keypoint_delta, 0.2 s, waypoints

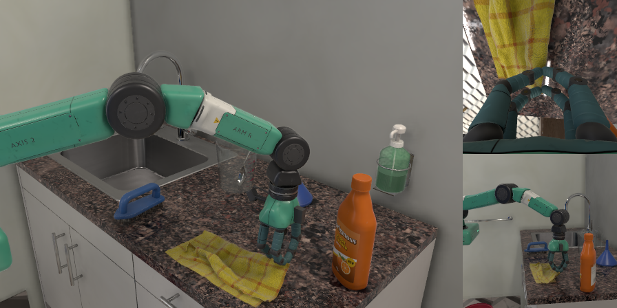R 103 579 791, -3 100 -4, 64 5 77, 0, tips 18 -2 143, 18 10 146, -18 9 146, -18 -4 142. Camera 636, 0 39 92, 100 -1 0

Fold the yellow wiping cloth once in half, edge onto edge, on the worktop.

R500508504t500505498i500493497m500493498r500507496
